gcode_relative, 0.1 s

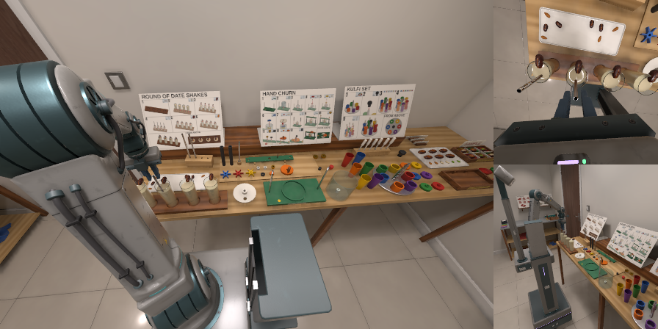R 236 -372 235, 0 1 -100, -98 -22 0, 20. Base. Head -95 47. Camera -83 70 736, -6 -69 -73, -100 8 0

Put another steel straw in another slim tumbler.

G91 G1 X-3.2 Y-9.4 Z9.8 A0.0 B0.0 C1.0 S19.8
